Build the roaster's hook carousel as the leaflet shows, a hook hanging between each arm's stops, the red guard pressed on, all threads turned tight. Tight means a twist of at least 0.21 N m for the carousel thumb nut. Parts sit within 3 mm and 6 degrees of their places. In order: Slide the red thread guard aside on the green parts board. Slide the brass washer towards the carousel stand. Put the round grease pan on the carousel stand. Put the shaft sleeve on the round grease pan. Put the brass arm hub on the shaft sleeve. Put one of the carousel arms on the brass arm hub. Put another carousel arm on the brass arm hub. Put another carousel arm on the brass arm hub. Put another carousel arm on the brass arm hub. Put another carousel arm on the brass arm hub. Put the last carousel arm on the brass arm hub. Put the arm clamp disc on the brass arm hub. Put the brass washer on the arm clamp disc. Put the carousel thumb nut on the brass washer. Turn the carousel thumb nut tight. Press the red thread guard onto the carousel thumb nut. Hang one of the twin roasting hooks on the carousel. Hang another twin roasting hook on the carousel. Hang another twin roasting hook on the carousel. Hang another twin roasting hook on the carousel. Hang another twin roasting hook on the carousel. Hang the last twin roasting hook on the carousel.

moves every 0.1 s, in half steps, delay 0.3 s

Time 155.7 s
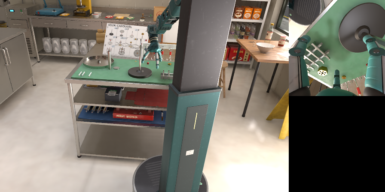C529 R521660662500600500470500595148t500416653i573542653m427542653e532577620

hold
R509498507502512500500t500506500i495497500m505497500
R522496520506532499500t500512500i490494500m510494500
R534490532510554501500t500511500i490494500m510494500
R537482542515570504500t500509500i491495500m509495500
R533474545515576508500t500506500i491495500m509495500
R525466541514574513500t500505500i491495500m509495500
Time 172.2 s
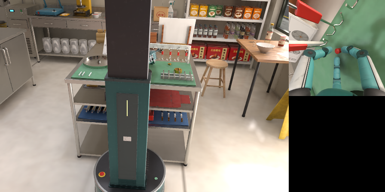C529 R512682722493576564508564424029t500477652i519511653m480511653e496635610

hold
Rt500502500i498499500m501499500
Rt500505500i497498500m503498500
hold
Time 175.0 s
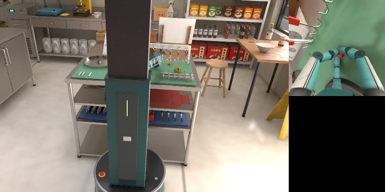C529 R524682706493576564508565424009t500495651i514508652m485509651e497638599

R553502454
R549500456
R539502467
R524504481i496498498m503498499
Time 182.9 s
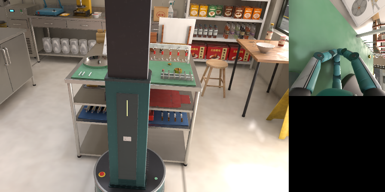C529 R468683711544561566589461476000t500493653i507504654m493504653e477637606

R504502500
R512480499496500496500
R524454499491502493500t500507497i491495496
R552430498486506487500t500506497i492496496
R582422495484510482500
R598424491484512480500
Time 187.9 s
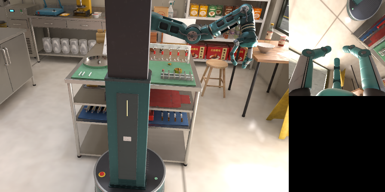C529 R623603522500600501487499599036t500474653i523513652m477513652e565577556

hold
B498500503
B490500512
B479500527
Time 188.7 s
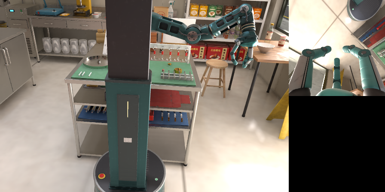C529 R624603524500600500483500598036t500474653i523513652m477513652e565577554

R502502502 B444496571
B444496571
B447497566
B453497558
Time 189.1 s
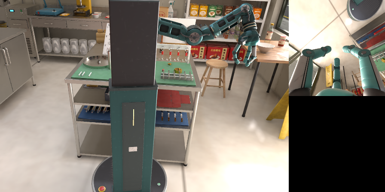C529 R629603529500600500465500594036t500474653i523513652m477513652e565577549

B461498550
R500500502 B471499537
B482499522
R498498504 B493499510
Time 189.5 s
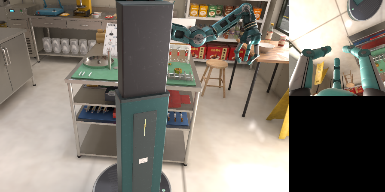C529 R633603535500600500448500586036t500474653i523513652m477513652e566577543

B504499508
B514500516
B522500530
B530501542
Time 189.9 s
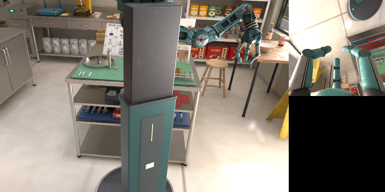C529 R634603539500600501440500580036t500474653i523513652m477513652e567577540

B537501553
R495500507 B544502561
B549503568
B553503574
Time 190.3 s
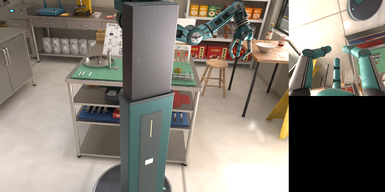C529 R629603552500600501436499577036t500474653i523513652m477513652e560577553

R496498502 B556504577
B558504580
B558505580
B557505578
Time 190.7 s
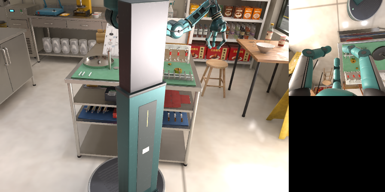C529 R604603600500600500421500561036t500474653i523513652m477513652e539577583

B555504573
B551504567
B546503562
B541503553
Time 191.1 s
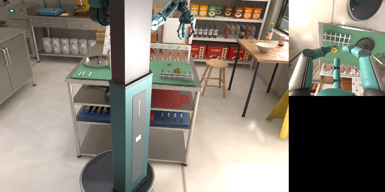C529 R564603645500600500409500540036t500474653i523513652m477513652e505577613

B534502543
R504498496 B526502533
B517501522
R507500495 B508501510
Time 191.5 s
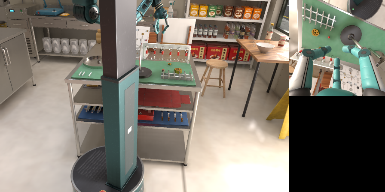C529 R525603673500600500403500522036t500474653i523513652m477513652e474577630

R509502495
hold
hold
hold
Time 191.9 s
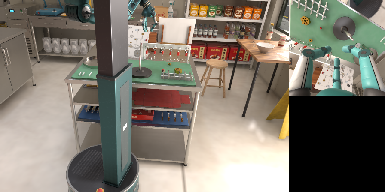C529 R508603682500600500401500515036t500474653i523513652m477513652e461577636

hold
hold
hold
hold
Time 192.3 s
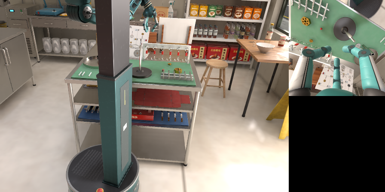C529 R510603681500600500401500515036t500474653i523513652m477513652e461577635

R477516511498494502500 B500500500
R450534524494486505500
R425550535491480505500
R412560540491474507500
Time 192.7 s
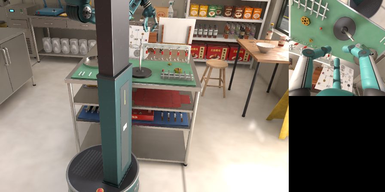C529 R510603682500600500401500515036t500474653i523513652m477513652e461577635

R404564543493472507500
R404564541494472505500
R404564539496470504500
R402562537498468504500
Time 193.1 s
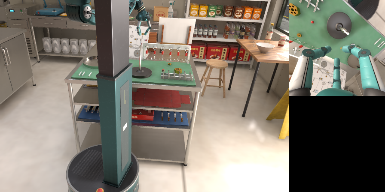C529 R498611687497600495400497504036t500474653i523513652m477513652e453583638

R402562537502468502500
R400562538504470502500
R399562536504470504500
R401560533506468503500
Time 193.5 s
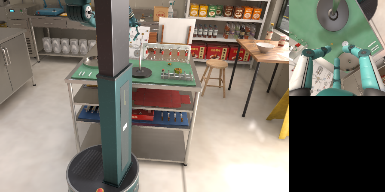C529 R474627697495599490403492478036t500474653i523513652m477513652e440591640

R401560533510468503500
R399560532512468503500
R397560530514468502500
R396558528516468502500
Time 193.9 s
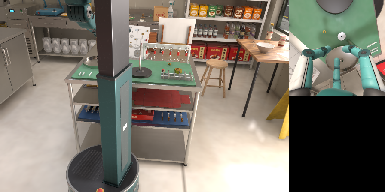C529 R452641705495600492411492456036t500474653i523513652m477513652e428598639

R398558528521468504500
R400560525523470503500
R410560520525470503500
R423558515523472503500
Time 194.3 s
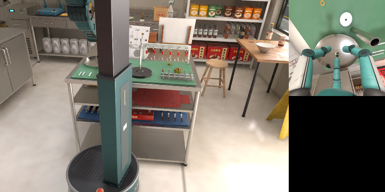C529 R432652711495600499422496437036t500474653i523513652m477513652e418606635

R455554509516482502500
R482546504510492501500
R498528500
hold
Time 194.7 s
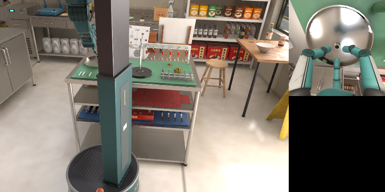C529 R410667717491599515441507420036t500474653i523513652m477513652e410613629

hold
hold
hold
R500500500
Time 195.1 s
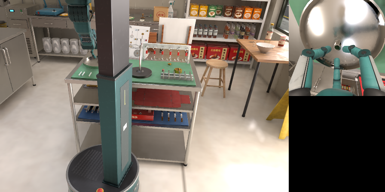C529 R407673718490598519444510418036t500474653i523513652m477513652e410615627

R500508500
R502518502500500498500
R502526504
R500526502
R500524500
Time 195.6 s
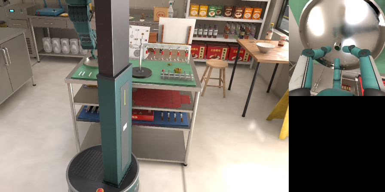C529 R407674718491598519444510418036t500474653i523513652m477513652e410615627

R500524500
R500518500
hold
R500502500
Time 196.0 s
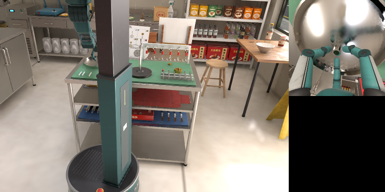C529 R408680718491598519444511418036t500474653i523513652m477513652e409614628

Rt500503500i498499500m502499500
Rt500505500i497498501m504498501
Rt500505500
Rt500505500i496498500m504497500
Rt500505500i496498500m506497499
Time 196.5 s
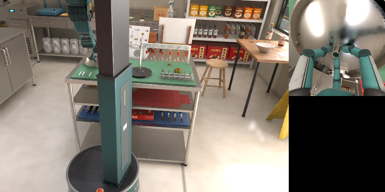C529 R408682718491598519444511418033t500475653i521512652m478513652e409613629

Rt500501500i496497500m502499499
Ri496498500
Ri496497500
Rt500506498i495497498m506497498
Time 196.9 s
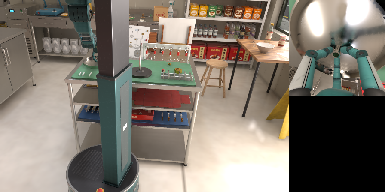C529 R408682719491598519444511418024t500480653i517510652m481511653e409613629

Rt500514494i486492492m517490492
R500498500t500519491i480488487m523487487
R500488500
R500478500
R498468502t500520490i479488486m524486485
R500468500t500522488i477487483m527484482
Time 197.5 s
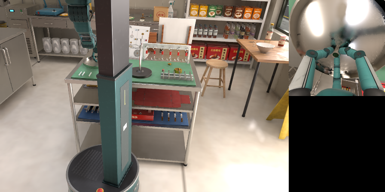C529 R408682718491598519444511418020t500481653i513508652m482510652e409613629

R500476498t500523487i474485481m529483480
Rm529483480
R500494500i475486482m529482480
hold
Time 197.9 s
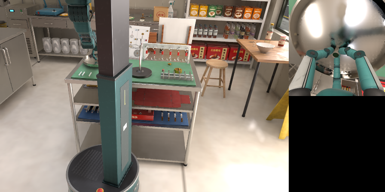C529 R408677718491598519444511418019t500482652i513507651m482510652e409614628

hold
hold
hold
R502492500
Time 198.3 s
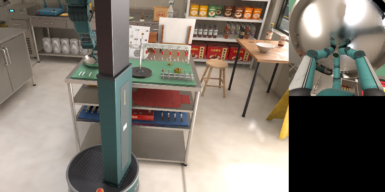C529 R407677718491598519444511418019t500482652i512507651m482510652e409614628

hold
Ri475487482m529482479
R500496498
Ri475487482m529482479
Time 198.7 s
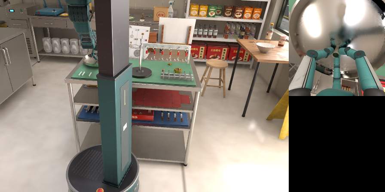C529 R408676719491598519444511418019t500482652i512507651m482510652e410614628

R500492498i475487482m529482479
R500478498i475487482m529482479e500484500
R500462498i475487482m529482479e500464500
R500448500i475487483m529481479e500454500
R500442498i475487483m529481479e500458500
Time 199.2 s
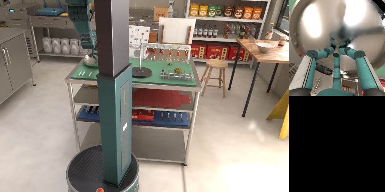C529 R408676719491598519444511418019t500482652i512507651m482510652e410614628

R500444498t499523487i475487483m529481479e500460500
R500452498t499523487i475487483m529481479e500460500
R500460498t499523487i475487483m529481479e500458500
R500472500t499523487i475487483m529481479e500462502
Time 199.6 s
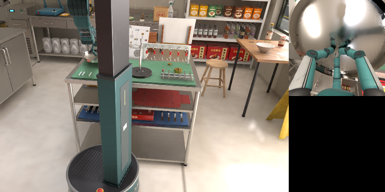C529 R408666719491598519444511418019t500482652i512507651m482510652e410606628

Rt499523487i475487483m529481479e500480502
Rt499523487i475488483m529481479
R502496498t499523487i475488483m529481479
Rt499523487i475488483m529481479
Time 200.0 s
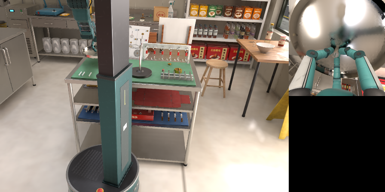C529 R407659719491598519444511418018t500482652i512507651m482510652e409597628

Rt499523487i475488483m529481479
R506480501500502500500t499523487i475488483m529481479
R515452506500506498500t499523487i475488483m529481479
R529426509500512498500t499523487i475488483m528481479
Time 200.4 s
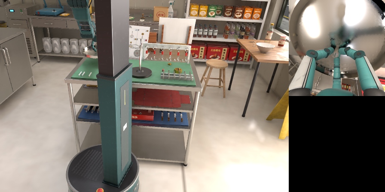C529 R408659719491598519444511418018t500482652i512507651m482510652e410597628

R545414503500518496500t499523487i475488483m529481479
R560412493498520496500t499523487i475488483m529480479
R572420482496522496500t499523487i475488483m529480479
R581432469494524497500t499523487i475488483m528480479
